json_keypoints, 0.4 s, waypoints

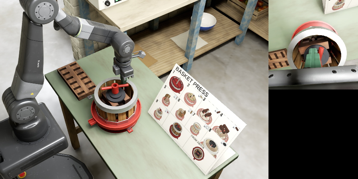R 500 -85 213, 0 0 -100, -14 -99 0, 0. Base. Camera -5 -865 1210, 39 54 -75, 82 -58 1
{"arm": {"points": [500.3, -85.6, 333.4, 501.4, -75.3, 213.4, 498.6, -95.1, 213.4]}, "base": [0.0, 0.0, 0.000]}

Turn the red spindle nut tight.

{"arm": {"points": [445.6, -130.8, 331.9, 447.1, -120.8, 211.9, 444.3, -140.6, 211.9]}, "base": [-0.1, -0.1, 0.000]}
